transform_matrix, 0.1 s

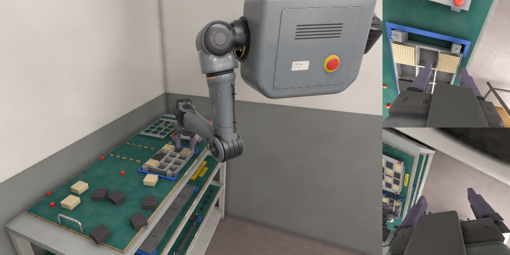R 560 -173 399, 0 0 -100, 0 -100 0, 94. L 346 306 65, 0 0 -100, -54 -84 0, 63. Base. Camera -725 455 656, 90 -15 -41, -18 -98 -3
right matrix: 1.000 0.000 0.000 0.560 0.000 -1.000 0.000 -0.173 0.000 0.000 -1.000 0.399; gripper: 0.094
left matrix: 0.840 -0.542 0.001 0.346 -0.542 -0.840 0.003 0.306 -0.001 -0.003 -1.000 0.065; gripper: 0.063
base: 0.000 0.000 0.000

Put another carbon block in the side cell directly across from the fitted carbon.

left matrix: 0.891 -0.454 0.000 0.326 -0.454 -0.891 0.003 0.337 -0.002 -0.003 -1.000 0.079; gripper: 0.065
base: 0.000 0.000 0.001
